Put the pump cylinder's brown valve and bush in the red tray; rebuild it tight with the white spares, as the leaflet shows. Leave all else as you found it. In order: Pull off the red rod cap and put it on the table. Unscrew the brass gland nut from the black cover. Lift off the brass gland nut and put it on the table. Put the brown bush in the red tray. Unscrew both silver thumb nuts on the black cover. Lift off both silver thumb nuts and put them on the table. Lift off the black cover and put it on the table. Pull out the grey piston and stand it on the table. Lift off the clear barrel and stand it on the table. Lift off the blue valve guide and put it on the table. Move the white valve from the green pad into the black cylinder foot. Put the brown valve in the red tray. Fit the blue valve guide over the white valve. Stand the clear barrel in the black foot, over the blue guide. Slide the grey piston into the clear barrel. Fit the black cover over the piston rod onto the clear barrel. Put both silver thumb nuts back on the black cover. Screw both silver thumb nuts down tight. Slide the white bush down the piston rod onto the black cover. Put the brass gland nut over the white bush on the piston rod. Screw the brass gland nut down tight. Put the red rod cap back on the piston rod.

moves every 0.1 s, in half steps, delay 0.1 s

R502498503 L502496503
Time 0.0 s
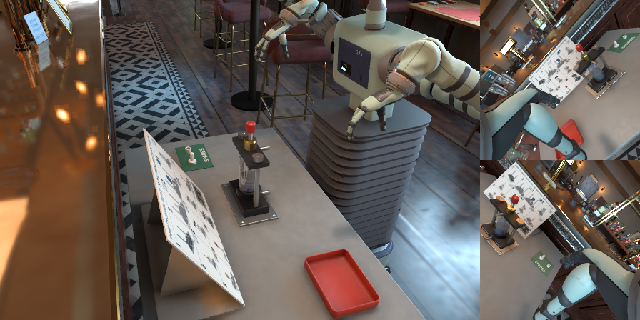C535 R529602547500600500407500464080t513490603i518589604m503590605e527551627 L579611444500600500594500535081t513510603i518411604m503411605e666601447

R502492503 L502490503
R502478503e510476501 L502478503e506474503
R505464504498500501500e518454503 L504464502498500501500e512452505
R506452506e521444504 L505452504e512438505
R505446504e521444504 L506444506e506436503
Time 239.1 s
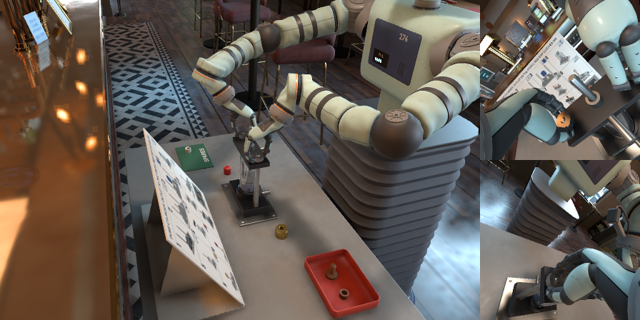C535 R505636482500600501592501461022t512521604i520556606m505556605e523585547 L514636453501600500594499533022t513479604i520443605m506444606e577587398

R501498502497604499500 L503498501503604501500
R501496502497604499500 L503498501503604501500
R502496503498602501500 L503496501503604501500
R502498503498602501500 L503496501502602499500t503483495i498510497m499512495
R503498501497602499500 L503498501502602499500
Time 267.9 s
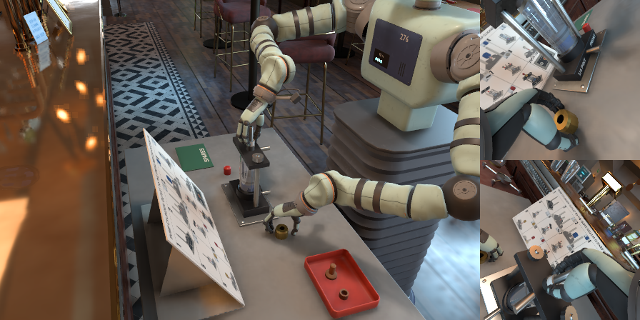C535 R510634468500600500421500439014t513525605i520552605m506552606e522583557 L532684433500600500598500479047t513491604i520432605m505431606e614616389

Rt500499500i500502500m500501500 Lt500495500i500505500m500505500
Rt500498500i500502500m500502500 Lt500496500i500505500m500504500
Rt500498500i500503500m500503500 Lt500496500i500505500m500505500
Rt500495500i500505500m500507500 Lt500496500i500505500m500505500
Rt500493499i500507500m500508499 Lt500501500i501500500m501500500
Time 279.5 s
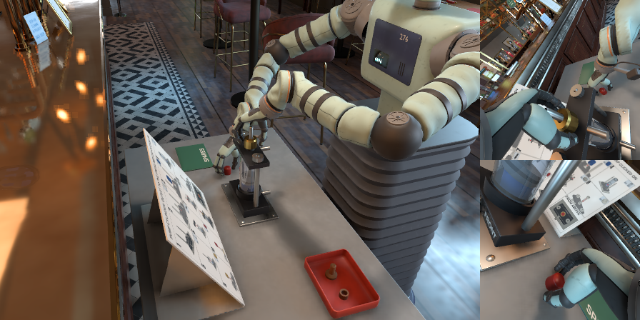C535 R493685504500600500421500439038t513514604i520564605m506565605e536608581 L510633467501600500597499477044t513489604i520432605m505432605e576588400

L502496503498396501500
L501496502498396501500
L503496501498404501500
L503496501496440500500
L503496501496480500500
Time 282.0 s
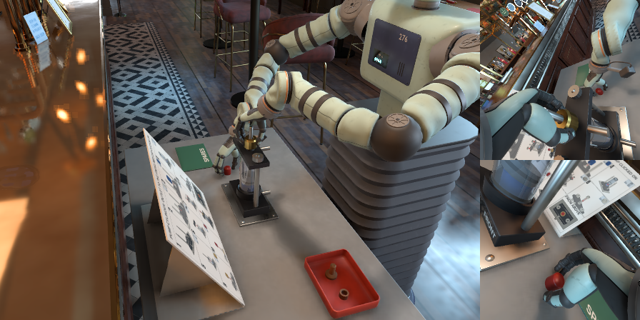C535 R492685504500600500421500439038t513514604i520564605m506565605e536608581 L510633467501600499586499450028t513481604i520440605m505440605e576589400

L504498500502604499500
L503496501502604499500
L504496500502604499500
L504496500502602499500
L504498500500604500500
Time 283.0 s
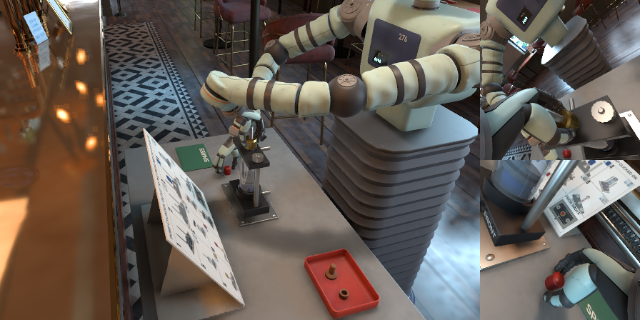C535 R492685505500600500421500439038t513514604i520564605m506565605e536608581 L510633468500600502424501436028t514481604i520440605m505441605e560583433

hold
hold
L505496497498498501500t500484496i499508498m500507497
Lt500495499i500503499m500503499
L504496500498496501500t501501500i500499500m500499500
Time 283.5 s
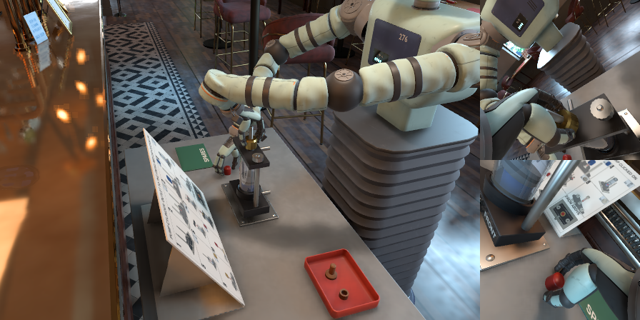C535 R492685504500600500421500439038t513514604i520564605m506565605e536608581 L510633468500600500421500438029t513482604i520440605m505441605e559582437

L504496500500488500500t501501500i500499500
L503496498500452500500t501502500i499498500m500498500
L503498498500416500500t500502500i500498500m500498500
L506498494501400502500t500505500i500495500m500494500
L507496496501396502500t500505500i500495500m500494500
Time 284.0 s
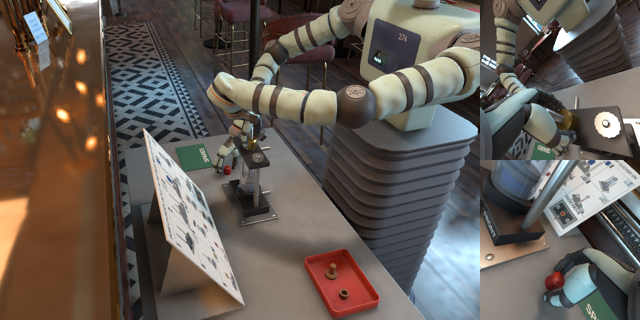C535 R492685505500600500421500439038t513514604i520564605m506565605e536608581 L510633468500600499456499410035t513485604i520437605m505438605e562586424

L504496500503394501500
L503496501503394501500t500501500i500498500e546500424
L503496501503396501500
L503498501503396501500
L503498501501396502500e514486476
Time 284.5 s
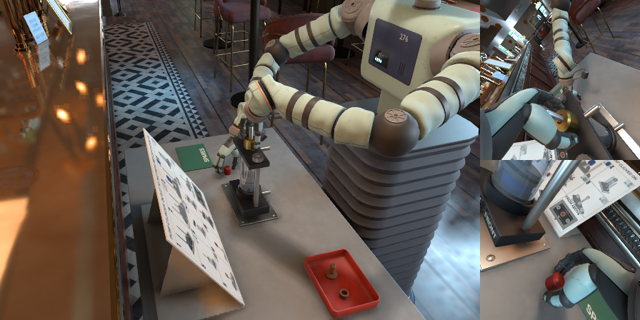C535 R493685504500600500421500439038t513514604i520564605m506565605e536608581 L510633467501600498552498414044t513489604i520433605m505433605e575588401

L503496501501396502500
L503496501501396502500
L501496502499396503500
L502496503499396503500
L501496502499394503500
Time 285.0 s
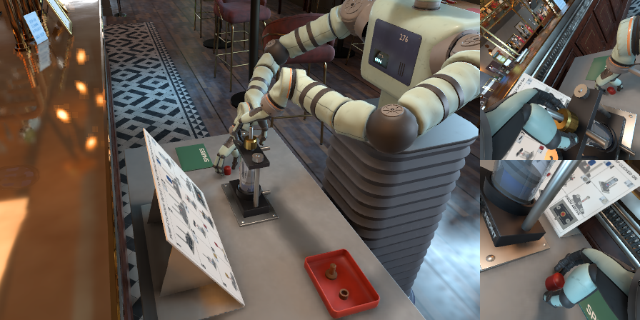C535 R492684504500600500421500439038t513514604i520564605m506565605e536608581 L510633467501600500600499496044t513489604i520433605m505433605e574586401

L501496502498394501500
L501496502498404501500
L501494502497440502500
hold
hold
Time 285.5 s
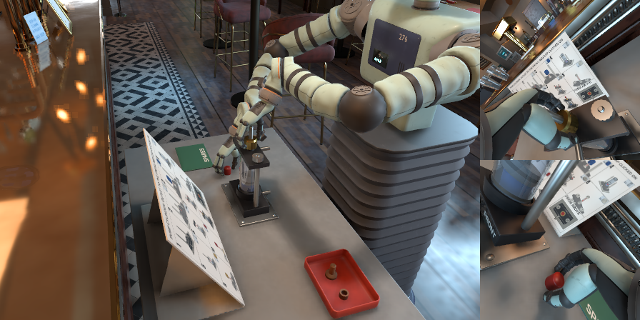C535 R492685505500600500421500439038t513514604i520564605m506565605e536608581 L510633468500600500575500567044t513489604i520433605m505433605e564584417

hold
hold
L503498498t500497500i500503500m500503500
Lt500494500i500505500m500505500
Lm500505500
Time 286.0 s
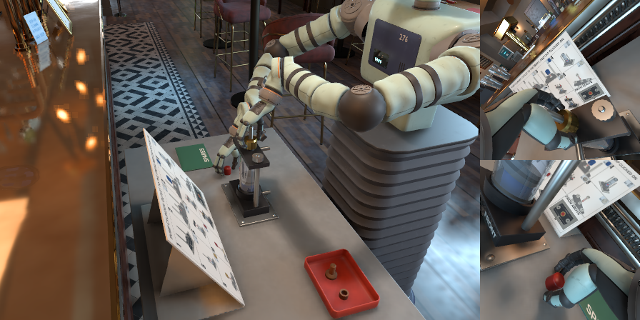C535 R492685504500600500421500439038t513514604i520564605m506565605e536608581 L510633467500600500575500567041t513488604i520434605m505434605e564583418

Lt500495500i500505500m500505500
Lt500496500i500505500m500505500
L502496499500502500500t499496500i500502500m500505500
Lt499500500i500501500m500501500
L504498500500502500500t500491498i499504499m500504498
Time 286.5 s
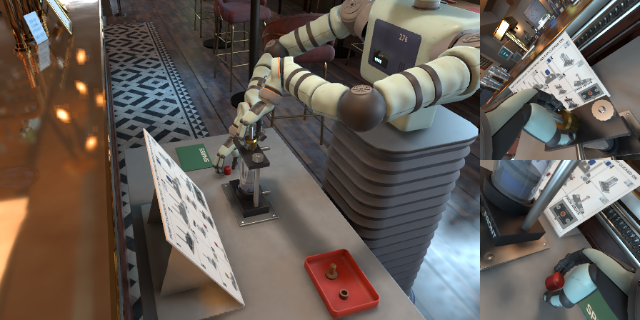C535 R492685504500600500421500439038t513514604i520564605m506565605e536608581 L510633467500600500575500566031t513483605i520439605m505440606e564583418

L504498500500504500500t501483496i499508498m500507497
L503498501500512500500t501485496
L503496501502546499500t501485497m500508498
L503496498502584499500i499508499
L503498498501600502500e543512431
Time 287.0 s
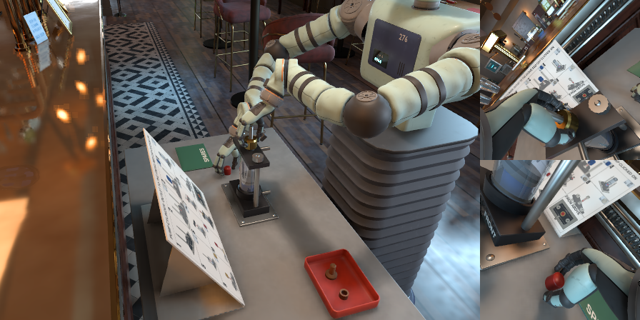C535 R492685504500600500421500439038t513514604i520564605m506565605e536608581 L510633468501600500589499545029t513481604i520440605m505440605e566585414

L504498500501604502500t501483495i499509498m500509497
L504498500500604500500t501480495i499511498m500510497
R503498501 L504498500502604499500t501480494i499512497m500511496
L503498501502604499500
L503498501503604501500i498512497
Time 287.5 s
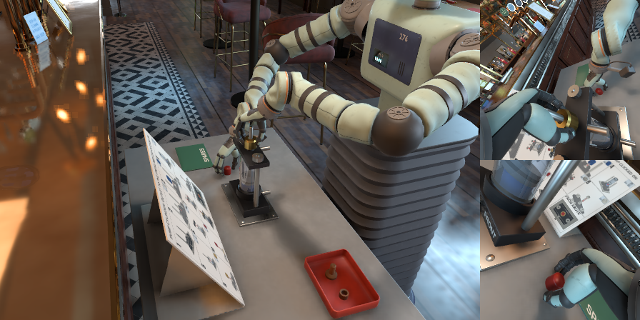C535 R492685504500600500421500439038t513514604i520564605m506565605e536608581 L510633467501600499586499450028t514480604i521440605m504440605e576586399

L503496498503602501500
L502496499502602499500
L503498501500604500500
L504498500500606500500
L504496500500606500500
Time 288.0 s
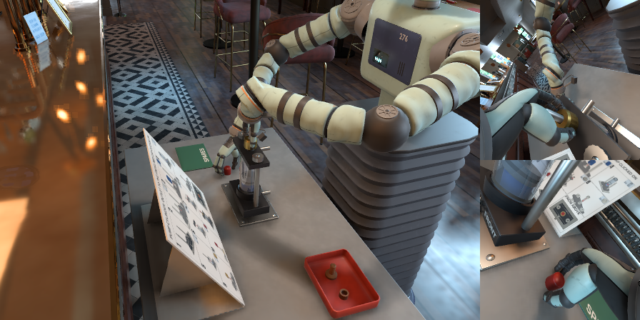C535 R492685504500600500421500439038t513514604i520564605m506565605e536608581 L510633467500600500506500400028t514480604i520440605m504440605e572587405

L504496500500604500500
L504496500498602501500
L504496500498596501500e461478634
L506496499497560499500
L506496499
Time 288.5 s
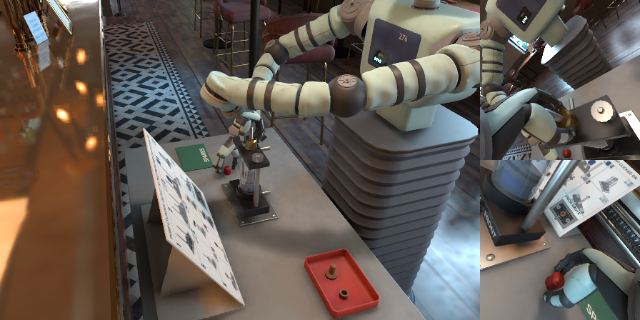C535 R492685505500600500421500439038t513514604i520564605m506565605e536608581 L510633468500600502424501435028t514481604i520440605m504441605e560583433

hold
L505496497498500501500
hold
hold
L506496499498498501500t500484496i499508498m501507498
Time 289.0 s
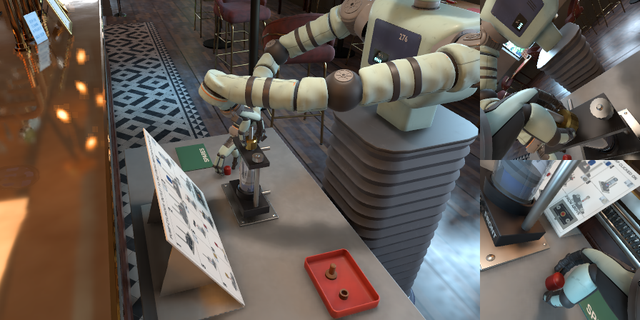C535 R492685504500600500421500439038t513514604i520564605m506565605e536608581 L510633468500600501421500439028t514481604i520440605m504441605e559582438

Lt500495499i499503499m500503499
L505496497500496500500t500501500i500499500m500499500
L505496497500488500500t500501500i500499500m500499500
L503496498500454500500t500501500i500498500m500498500
L503498498500416500500t500502500i500498500m500498500
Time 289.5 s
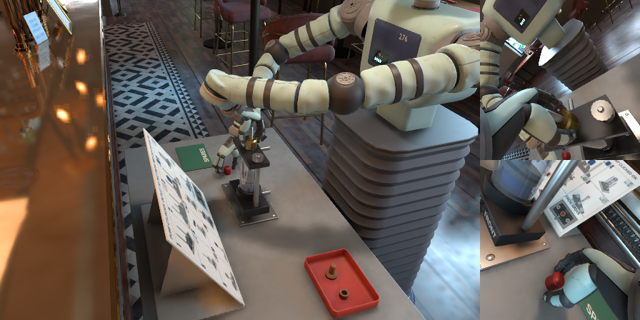C535 R492685505500600500421500439038t513514604i520564605m506565605e536608581 L510633468500600499427500431032t513484604i521439605m504440605e559583435

L504498495501398502500t500505500i500495500m500494500
L507496496503396501500t500506500i500495500m500494500
L506496499503396501500t500504500m501495500
L503498501503396501500e546506424
L501498502503394501500
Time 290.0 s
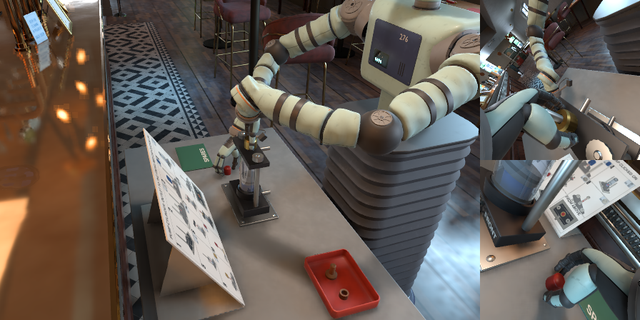C535 R493685504500600500421500439038t513514604i520564605m506565605e536608581 L510633467500600498514498401044t513489604i521433605m505433605e571591409

L503498501501396502500
L503496501501396502500e516490476
L504496502501396502500
L504496502501396502500
L503496501501396502500
